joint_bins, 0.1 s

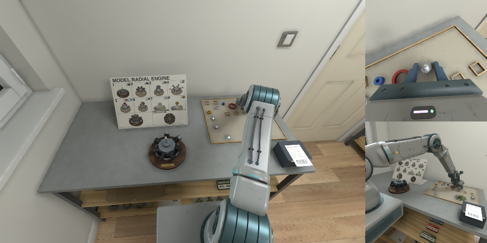R joints 25 69 0 66 -5 0 5, 787 -336 27, 64 -29 -71, -42 -91 0, 40. Torso joints 518. Base. Head -5 48. Camera 3 143 768, 67 -6 -74, -9 -100 0

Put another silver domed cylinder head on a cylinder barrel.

128 129 128 127 128 128 128 94 128 128 128 128 128 128
